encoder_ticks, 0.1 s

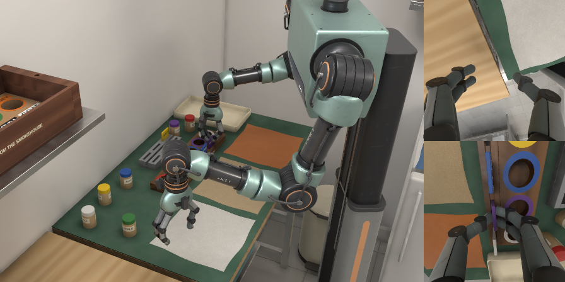R joints -16 36 99 35 -81 33, 337 -416 66, 1 0 -100, 88 -47 1, 1, tips 0 -10 145, 12 8 146, -12 9 146. L joints 8 -3 105 -3 -113 37, 449 224 179, 0 0 -100, -80 -61 0, 66, tips 0 42 146, 12 -41 146, -12 -41 146. Torso joints 901. Base. Camera 410 1232 1106, -4 -84 -54, -100 4 2
1861,2462,3179,2446,1129,2429,1,0,-10,145,12,8,146,-12,9,146,2140,2017,3244,2016,764,2464,66,0,42,146,12,-41,146,-12,-41,146,901,0,0,2048

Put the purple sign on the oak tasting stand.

1861,2462,3179,2445,1129,2429,4,0,-11,145,12,10,146,-12,11,146,2140,2017,3243,2016,764,2464,66,0,43,146,12,-41,146,-12,-41,146,900,0,0,2048
